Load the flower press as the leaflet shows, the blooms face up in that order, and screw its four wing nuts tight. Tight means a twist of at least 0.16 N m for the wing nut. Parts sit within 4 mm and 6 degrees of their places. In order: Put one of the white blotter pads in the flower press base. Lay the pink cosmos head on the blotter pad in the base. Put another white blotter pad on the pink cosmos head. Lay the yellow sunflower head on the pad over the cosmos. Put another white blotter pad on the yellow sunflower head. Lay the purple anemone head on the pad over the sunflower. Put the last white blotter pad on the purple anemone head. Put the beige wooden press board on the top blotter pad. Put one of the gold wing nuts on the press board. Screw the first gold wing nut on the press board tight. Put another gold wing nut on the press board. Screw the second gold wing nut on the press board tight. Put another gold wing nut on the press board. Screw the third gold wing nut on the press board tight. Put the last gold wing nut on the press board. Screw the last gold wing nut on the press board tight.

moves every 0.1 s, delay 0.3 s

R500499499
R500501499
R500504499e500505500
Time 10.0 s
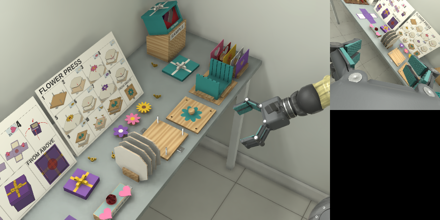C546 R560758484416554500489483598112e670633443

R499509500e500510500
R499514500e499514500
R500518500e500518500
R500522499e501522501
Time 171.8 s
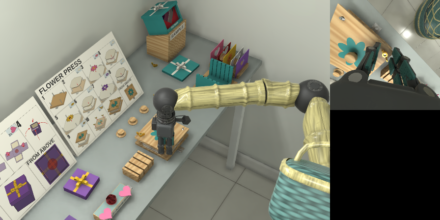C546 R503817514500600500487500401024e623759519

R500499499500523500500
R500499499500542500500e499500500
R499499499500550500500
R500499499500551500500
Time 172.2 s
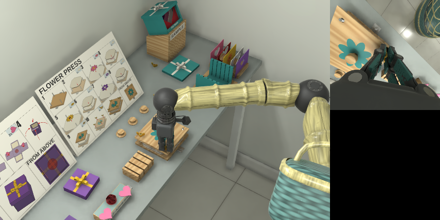C546 R503817514500600500473500404008e623758519

R500499499501551500500e499498500
R500499499501551500500
R500499499500550500500
R500499499500550500500e499499500
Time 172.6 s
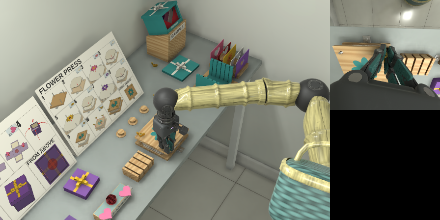C546 R503817514500600500419500441008e623758519

R499499499501551500500
R500499499501551500500
R500499499500551500500e499496499
R500499499500551499500
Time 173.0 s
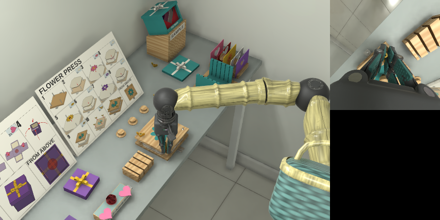C546 R503817514500600500402500522008e623757519

R500499499501551499500e498499500
R500499499501551499500
R500499499500551500500
R500499499500550500500e499497500
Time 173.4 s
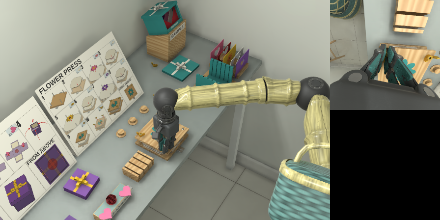C546 R503817514500600500445500583008e623756519

R500499499500550499500
R499499499500551499500e498498500
R499499499501551499500
R500499499500543499500
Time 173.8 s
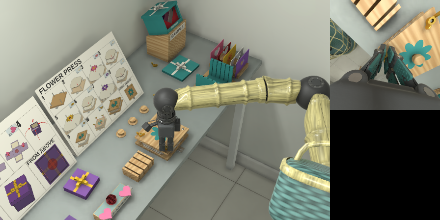C546 R503817514500600500508500600008e623755519

R500499499500523500500
R500499499500507500500
hold
hold
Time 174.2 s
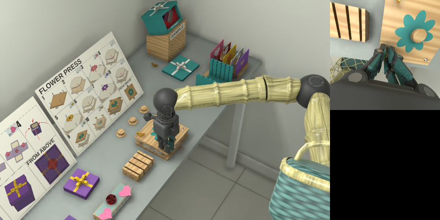C546 R503817514500600500568500574008e623753519

R500499499500499500532
hold
R500499500500499500500
R499500500500495500500
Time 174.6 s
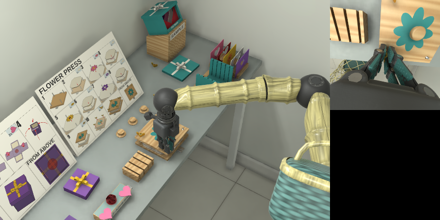C546 R503817514500600500569500572008e623753519

R499500500500478500500e499503500
R500500500500460499500
R500500500500452500500e500505501
R500499500500450500500
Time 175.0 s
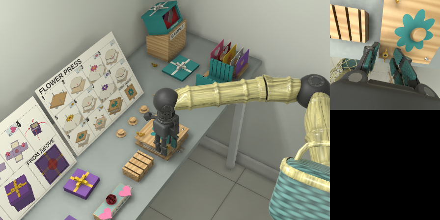C546 R503817514500600500563500577040e623753519

R500500499500450500500e500504500
R500501499499450500500
R500500500499450500500
R500499500500450500500e500503501
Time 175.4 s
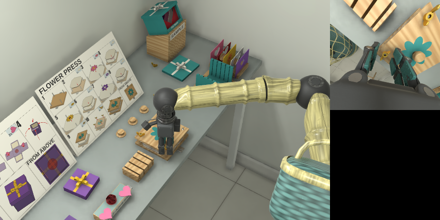C546 R503817514500600500497500600040e623754519

R500500499500449500500
R499500500500449500500e499503500
R500501500500450500500
R500499500500450500500e500504500
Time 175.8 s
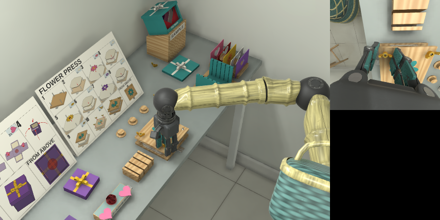C546 R503817514500600500429500571040e623756519

R499498500500450500500
R499500499500456500500
R500501500500475500500
hold
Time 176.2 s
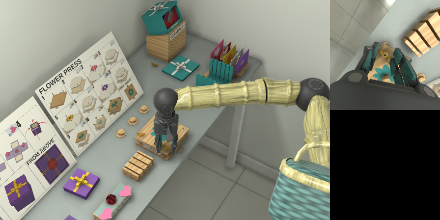C546 R503817514500600500400500503040e623757519

hold
hold
R499499499500500499460
hold
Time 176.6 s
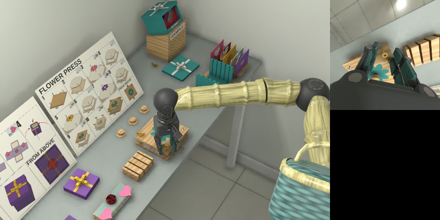C546 R503817514500600500404500472040e623757519

R500500500500500500500
R500500500
hold
hold
R500500499500507500500e500504500
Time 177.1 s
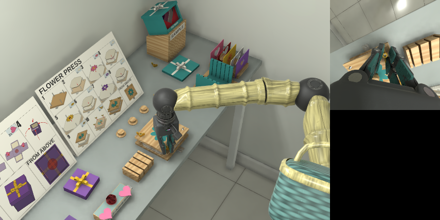C546 R503817514501600500404501472009e623757519

R500500499500526500500
R500500499500544500500
R500500499500551500500e500498500
R499500499500552500500
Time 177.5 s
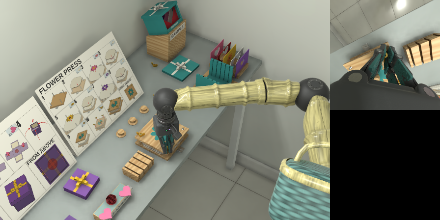C546 R503817514500600500403500476008e623757519

R500500499501553500500e500498500
R500500499501553500500
R500500499500552500500
R500500499500551500500e499498500
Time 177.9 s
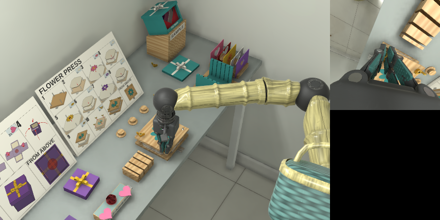C546 R503817514500600499410500544008e623756519

R500500499500546499500
R500500499500539500500
R500500499501532500500e499499500
R500500499500525499500
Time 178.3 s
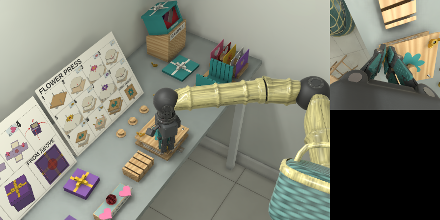C546 R503817514500600500468500595008e623755519

R500500499500517500500
R500500499500510500500
R500500499500505499500
hold
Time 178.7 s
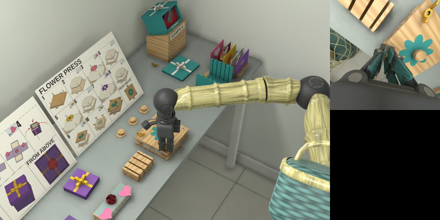C546 R503817514500600500516500599008e623754519

R500500499500501500500
hold
R500500499500501500532
hold
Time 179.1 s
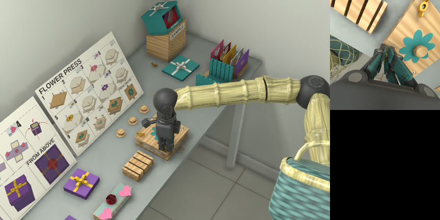C546 R503817514500600500525500597008e623754519

hold
R499499500
hold
hold
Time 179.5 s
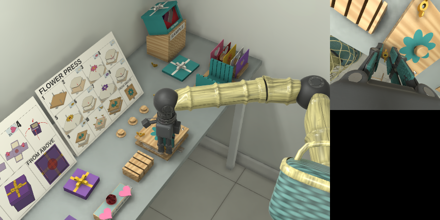C546 R503818514500600500525500597034e623754519

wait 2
R500496500
R500486500
R500476500
R500469499
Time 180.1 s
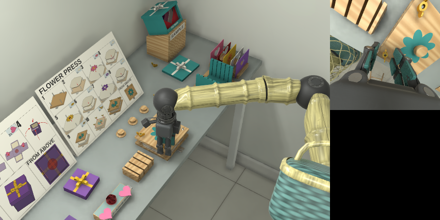C546 R503817514500600500526500597040e623754519

R500468500e499487498
R499476500e498492499
R499485500e498494499
R500493499e499497500
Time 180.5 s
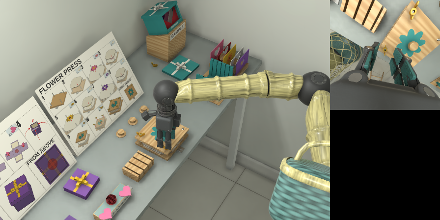C546 R503807514500600500525500597040e623749518

R500498499
hold
hold
B502500501
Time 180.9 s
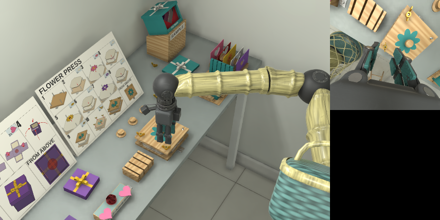C546 R503801514500600500525500597040e623747518

B511500504
B525500508
B538500512
B547501516
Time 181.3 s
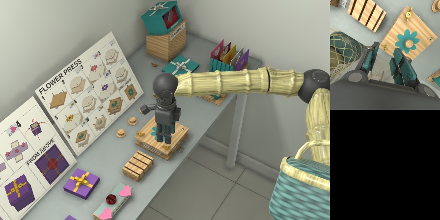C546 R502801515500600500525500597040e623747518

B552501519
B552501517
B547501515
B536500512
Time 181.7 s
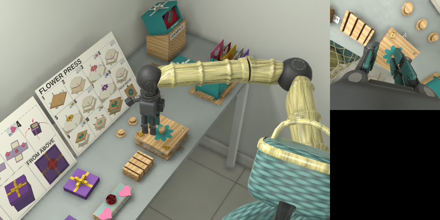C546 R486801526500600500521500598040e609747533

B522500506
hold
hold
hold
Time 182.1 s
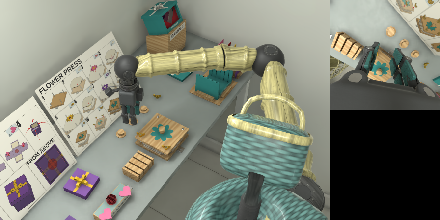C546 R469802539500600500517500598040e589747552

hold
hold
hold
R505500510
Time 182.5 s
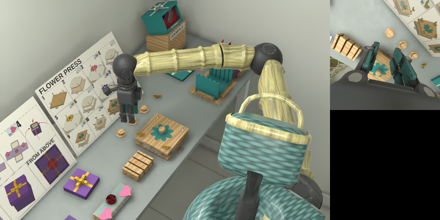C546 R469801539500600500517500599040e588747553

R510502523
R516503536500499500500
R520503543
R521502545500499500500
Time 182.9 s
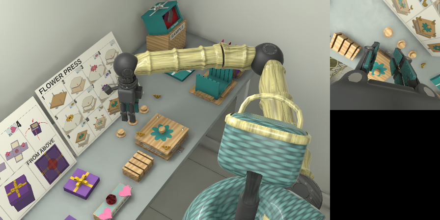C546 R470801542500600500517500599040e589747553

R521502545500498500500
R520501546
R520501546501499500500
R520500545501499500500
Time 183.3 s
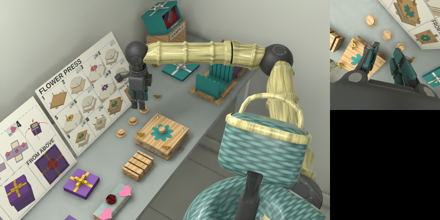C546 R479802560500600499515501599040e598748552

R521501545501499500500
R520507543501499500500e509508501
R517516538501499500500
R510527524
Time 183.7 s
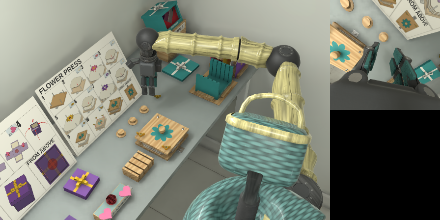C546 R487803580500600499513501599040e604749552

R504533509
R500528501
R500518499
R500508499
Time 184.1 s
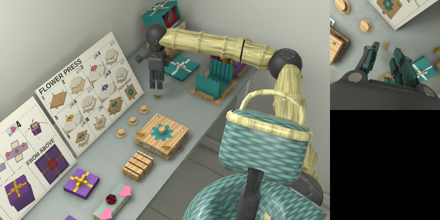C546 R493812594500600499512501599040e606753553

hold
R499500499
hold
hold
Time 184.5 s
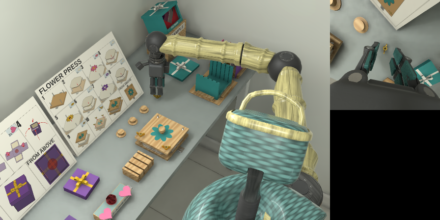C546 R494818594500600500512500599040e607756553

hold
R499499500
hold
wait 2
R499507499e499498501
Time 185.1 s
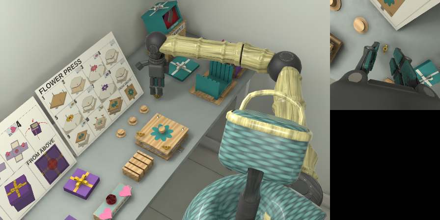C546 R493818594500600500512500599040e606756553

R499515499500499500500
R499518499
R500519500
R500514500
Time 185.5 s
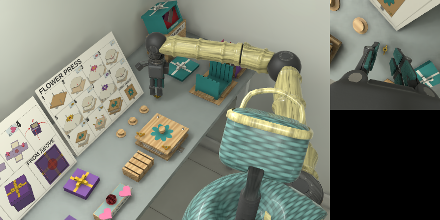C546 R493820594500600500512500599040e606756553

R500510499
R500504499
hold
hold
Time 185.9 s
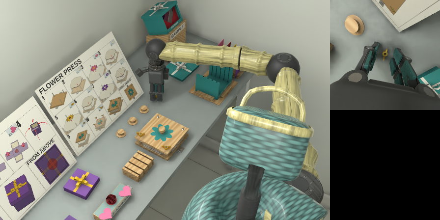C546 R493828594500600500512500599040e606758553

R500499500500500500460
hold
hold
hold
hold
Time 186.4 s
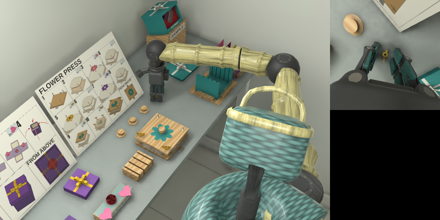C546 R493828594500600500512500599040e606758553

hold
R499493499
R499480499
R500465499
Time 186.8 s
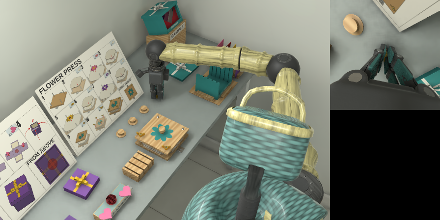C546 R493828594500600500512500599008e606758553

R500454499500499499500e500485499
R502454493500489499500
R507461483499473500500
R511472475499461500500
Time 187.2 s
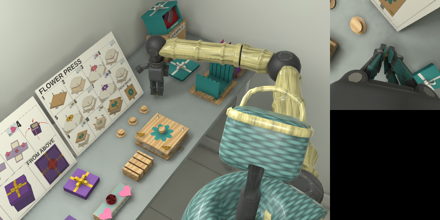C546 R493820594499600500512500599008e606755553

R513486471499454499500
R513496470500451499500e519503497
R514501469499450500500
R515501469499450500500
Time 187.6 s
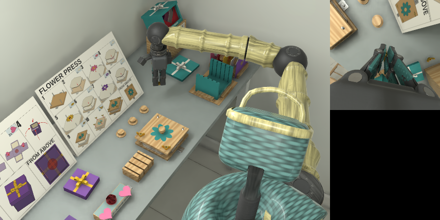C546 R497803586500600500468500595008e613748551

R514500469499449499500
R513500468499450499500e517503496
R513500468499450499500e517505496
R515501469499450499500e516505496
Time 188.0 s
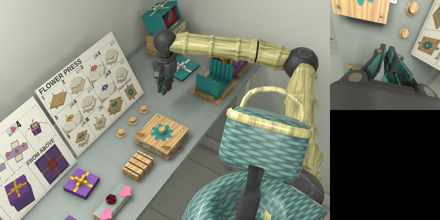C546 R502803575499600501417499556008e620750550

R514500469499450500500
R513500469499450500500
R513500469499450499500
R514501469499450499500e515504495
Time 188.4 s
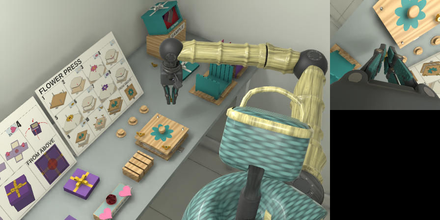C546 R509803560500600501403500475008e630751548

R514502469499450500500e514507495
R512509473499455500500e512508496
R509518479499466500500e509508497
R505524486499479499500
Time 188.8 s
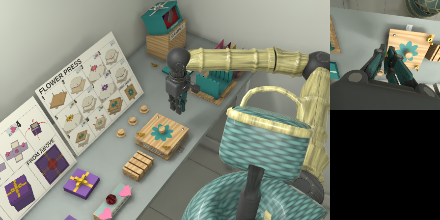C546 R515803548500600501438501421008e635751546

R502521494500491500500
R501514499500498500500
hold
hold
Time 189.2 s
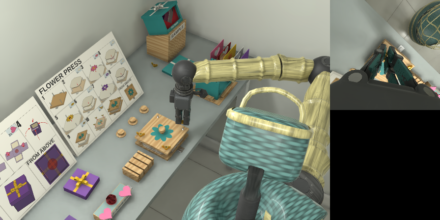C546 R519810539500600500486500401008e639755545

hold
hold
hold
hold
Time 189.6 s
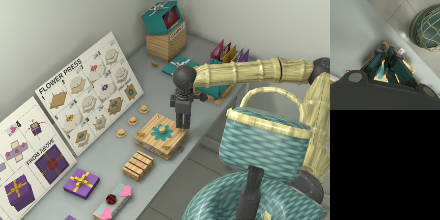C546 R519813539500600500487500401008e639756545

hold
R499502499
R499504499
R499504499
R500503500
R500503500
R500503500
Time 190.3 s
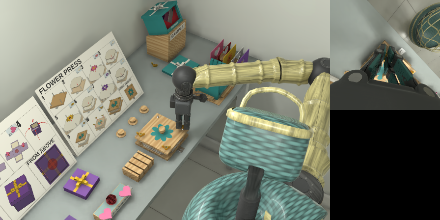C546 R519814539500600500487500401008e639757545

R500503499
R499503499
hold
hold
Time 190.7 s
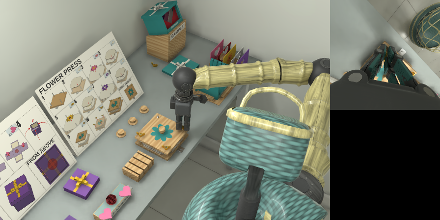C546 R519816539500600500487500401008e639757545

R499503499500506500500
R499503499500514500500
R499503499500529500500e501502500
R499503499500543500500
R499503499500549500500e501502500
